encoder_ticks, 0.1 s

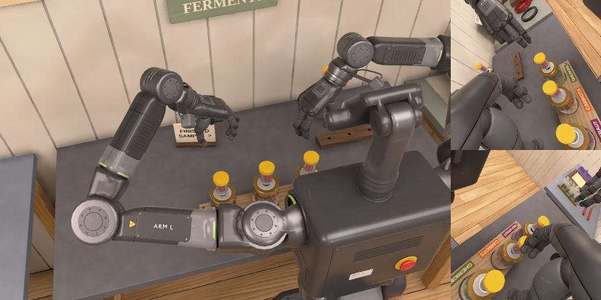R joints 111 35 -84 115 128 -66 -26, 294 -7 320, -1 -1 -100, -28 96 0, 53, tips 15 13 124, 24 81 125, 6 81 125, -10 41 66, -21 39 59. L joints 112 77 -73 118 133 -87 -28, 293 254 365, -1 -1 -100, -17 98 0, 52, tips 15 -13 124, 24 -80 125, 6 -81 125, -10 -40 66, -22 -39 59. Torso joints 306. Base. Camera -424 368 1134, 65 -12 -75, -24 -97 -5
3316,2448,1096,3355,3508,1302,1751,53,15,13,124,24,81,125,6,81,125,-10,41,66,-21,39,59,3328,2926,1213,3388,3560,1056,1733,52,15,-13,124,24,-80,125,6,-81,125,-10,-40,66,-22,-39,59,306,0,0,2048

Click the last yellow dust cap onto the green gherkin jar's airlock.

3396,2473,1078,3389,3466,1349,1953,53,15,12,124,23,81,125,6,81,125,-10,41,66,-21,39,59,3328,2926,1213,3388,3560,1055,1733,52,15,-13,124,25,-81,125,6,-82,125,-10,-40,66,-21,-40,59,306,0,0,2048
